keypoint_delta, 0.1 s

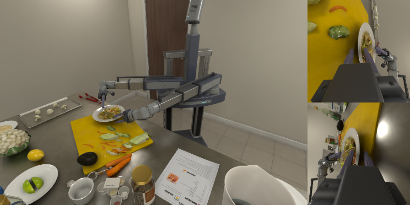R -406 588 1010, 16 42 -89, -31 88 36, 30. L -271 587 855, -83 42 38, -30 -89 34, 30. Camera 1533, -2 48 88, 100 3 0

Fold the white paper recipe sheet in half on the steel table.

R500500501500500500500499500 L501499500500501500500501499
